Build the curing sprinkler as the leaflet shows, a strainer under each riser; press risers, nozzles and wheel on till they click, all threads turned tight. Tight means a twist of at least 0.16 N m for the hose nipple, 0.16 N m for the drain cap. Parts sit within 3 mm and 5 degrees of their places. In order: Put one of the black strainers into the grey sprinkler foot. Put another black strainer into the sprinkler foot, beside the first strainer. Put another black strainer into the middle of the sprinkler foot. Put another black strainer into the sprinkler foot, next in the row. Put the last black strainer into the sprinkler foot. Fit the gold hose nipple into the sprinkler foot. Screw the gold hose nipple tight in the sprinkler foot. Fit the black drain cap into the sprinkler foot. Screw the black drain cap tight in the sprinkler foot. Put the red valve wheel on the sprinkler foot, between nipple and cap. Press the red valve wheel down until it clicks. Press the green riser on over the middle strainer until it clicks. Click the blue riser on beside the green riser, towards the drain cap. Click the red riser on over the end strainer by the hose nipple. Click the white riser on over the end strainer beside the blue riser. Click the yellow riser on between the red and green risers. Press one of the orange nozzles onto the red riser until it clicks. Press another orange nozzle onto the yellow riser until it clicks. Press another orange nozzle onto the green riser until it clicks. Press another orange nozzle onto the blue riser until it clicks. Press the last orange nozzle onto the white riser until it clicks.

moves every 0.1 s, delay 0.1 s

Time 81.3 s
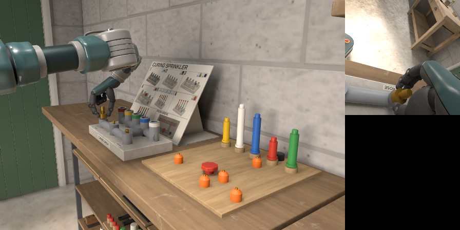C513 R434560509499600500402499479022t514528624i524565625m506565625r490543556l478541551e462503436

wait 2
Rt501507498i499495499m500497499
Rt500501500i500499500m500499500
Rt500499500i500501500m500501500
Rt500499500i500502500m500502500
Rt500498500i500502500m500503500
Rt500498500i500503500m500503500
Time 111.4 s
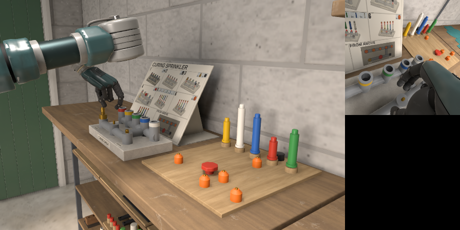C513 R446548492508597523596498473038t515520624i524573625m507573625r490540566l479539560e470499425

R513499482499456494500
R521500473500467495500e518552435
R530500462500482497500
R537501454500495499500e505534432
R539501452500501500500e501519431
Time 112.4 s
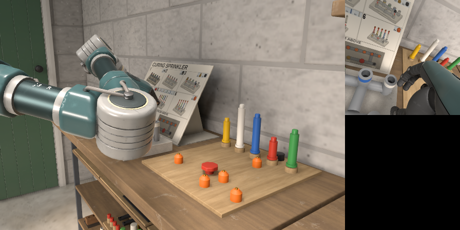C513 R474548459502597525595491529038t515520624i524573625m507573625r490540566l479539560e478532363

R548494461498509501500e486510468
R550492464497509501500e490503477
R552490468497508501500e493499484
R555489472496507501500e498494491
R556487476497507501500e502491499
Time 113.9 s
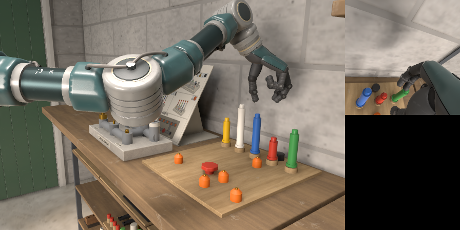C513 R563532436501599513600498504038t515520624i524573625m507573625r490540566l479539560e482517375

R528541520e498498539
R515543512e498505522
R505535505500500498500
R500524502
R498512501
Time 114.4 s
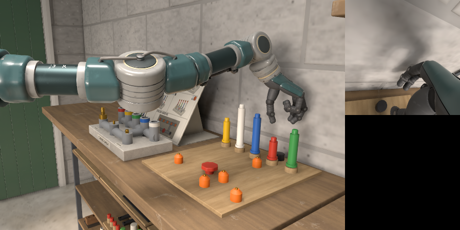C513 R576550445502599512600498504038t515520624i524573625m507573625r490540566l479539560e482517389

hold
hold
hold
R498500500
R498501500
R497504500
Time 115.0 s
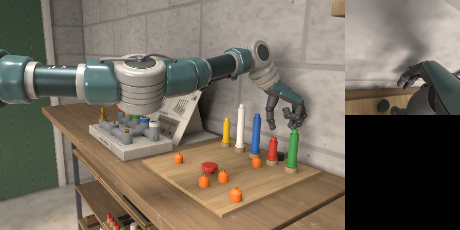C513 R576553445503599513600497504038t515520624i524573625m507573625r490540566l479539560e482518389

R497508501
R497516502
R498523502
R498528501
R498529499
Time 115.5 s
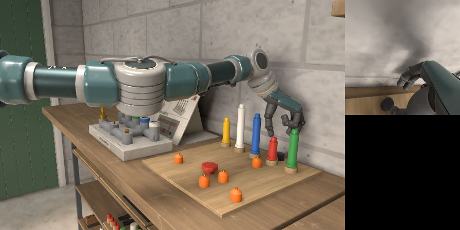C513 R576560446503599512600497504038t515520624i524573625m507573625r490540566l479539560e482519388

R497528499
R497525499e498510506
R497519500
R497512499
R497504499500500499500
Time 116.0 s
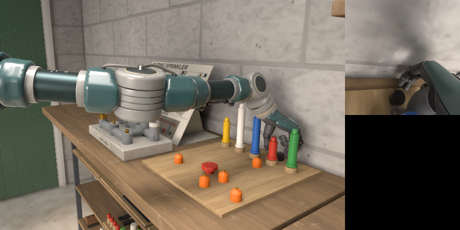C513 R576574446503599513600497504038t515520624i524573625m507573625r490540566l479539560e482523389

hold
hold
R497499500
Rt500501500
Rt500506500i500494500m499494500
Rt500508500i500492500m499492500
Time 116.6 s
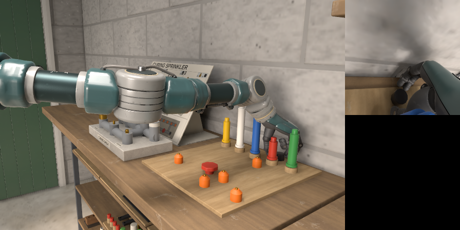C513 R576575446504599513600496504037t515521624i524573625m507573625r490540566l479539560e482523388

Rt500505499i500498499m500498499r500500499l500500499
Rt500501500i500498500m500499500r499500500l500501500
Ri499500500
Rt500504499i499497500m500497500l500500499
R497499499t501509498i499495499m500495499r501500497l500500497
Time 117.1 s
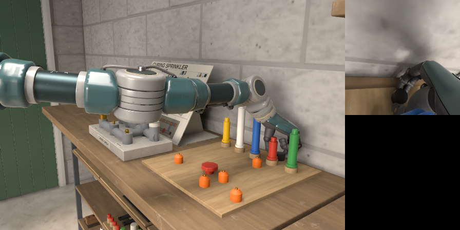C513 R576575446504599513600496504027t515526624i523567625m506568625r489540566l479540560e482523388

Rt501511497i500494499m500495498
R497494499r500500497l501501497
R497487499m500495498r500500497
R497478499r500500497l501501498
R497471499r500500497l500500498
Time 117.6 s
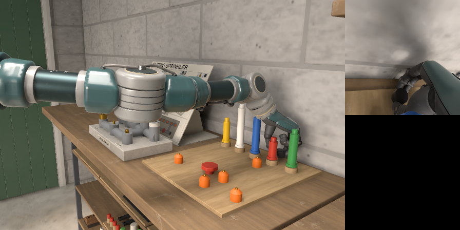C513 R576573446504599513600496504022t515529624i524565625m506567625r490540562l479540556e482523388

R497461500r500500497l500500498
R497452500
R496446501500499500500r500501498l500501498e499488512
R495445500500497500500e500489515
R486449502500493501500e500491506
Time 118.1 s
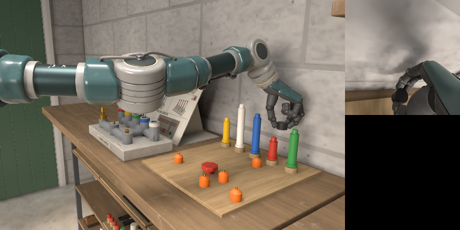C513 R576552446504599513600496504022t515529624i524565625m506566625r490540558l479541553e482517388

R474454504500490500500r500501499l500501499e501496492
R462463505500487500500e500505479
R453475506500484500500
R447488507500482500500i499495499r499501499
R446495509500481500500
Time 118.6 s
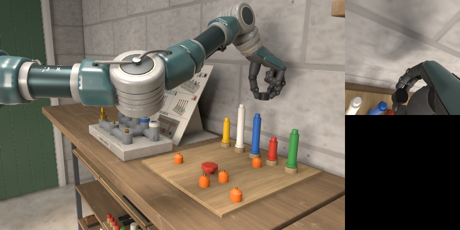C513 R560531448501599513597495526022t515529624i524565625m506566625r490542557l478542551e482517381

R448500508500481501500e497513478
R451503508500480502500e496514482
R453506508500480502500e496514485
R453507508500480501500e496513486
R454508508500480501500e496512488
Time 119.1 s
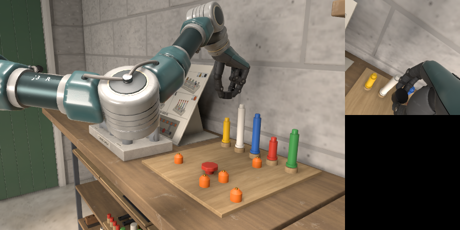C513 R535532451497599512583495556022t515528624i524565625m506566625r490542556l478542551e481523368

R455509508500480501500e496511489
R456509508500480501500e496511491
R455510508500480501500e496511492
R455511507500481501500e496510493
R455512508500481501500e496510493
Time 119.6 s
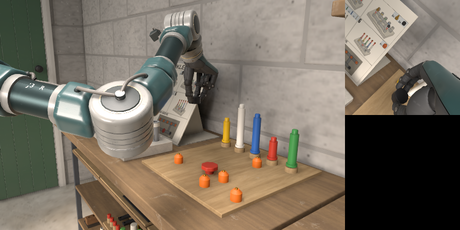C513 R513536455493599510559496580022t515528624i524565625m506566625r490542556l478542551e478529362

R454512508501481501500e497509497
R453513508500480501500e497509497
R451514508500481501500e497509498
R449515508500481501500e498507500
R447517509500482501500e498508500
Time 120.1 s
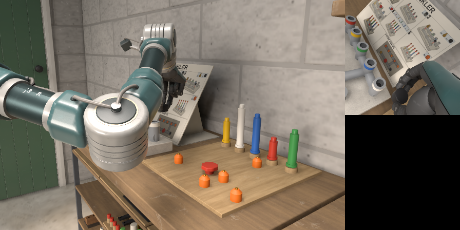C513 R489543458490599508530496595022t515528624i524565625m506566625r490542556l478542551e477533359

R447518509500484500500e499506501
R452518508500487500500e499505501
R459518506500490501500e499505501
R471516504500493501500
R483514502
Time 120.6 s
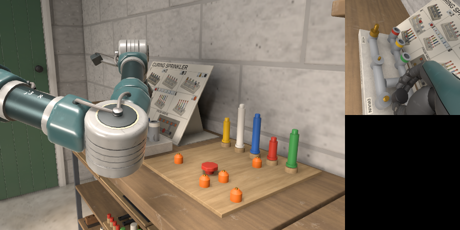C513 R466552462488599505506496600022t515528624i524565625m506566625r490542556l478542551e476536359

R493509501
hold
hold
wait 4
R499500501
hold
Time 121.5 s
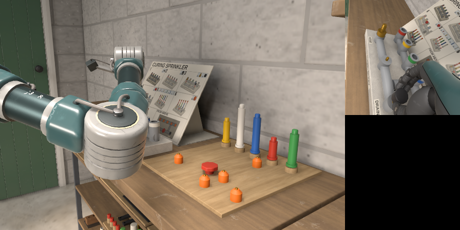C513 R463555462488599504505496600022t515528624i524565625m506566625r490542556l478542551e476536359

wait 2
R499501499
R499503498
R499505498
R499506499
R499506500
